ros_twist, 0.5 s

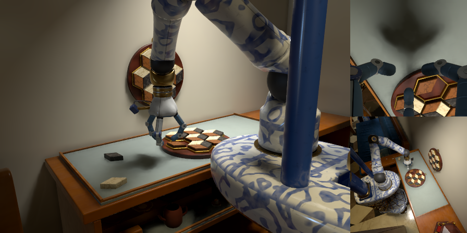R 388 160 67, 2 1 -100, 68 -73 1, 47, tips 0 -31 133, 27 16 133, -27 16 133. Base. Camera -343 622 374, 79 -55 -25, -58 -82 -3

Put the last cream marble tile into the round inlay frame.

twist: {linear: {x: -0.077, y: 0.207, z: 0.000}, angular: {x: -0.02, y: 0.01, z: 0.63}}
gripper: {position: 0.047}
thumb: {thumb_x: 0.000, thumb_y: 0.000, thumb_z: 0.000}
index: {index_x: 0.000, index_y: 0.000, index_z: 0.000}
middle: {middle_x: 0.000, middle_y: 0.000, middle_z: 0.000}
cmd_vel: {linear: {x: 0.000, y: 0.000}, angular: {z: 0.000}}
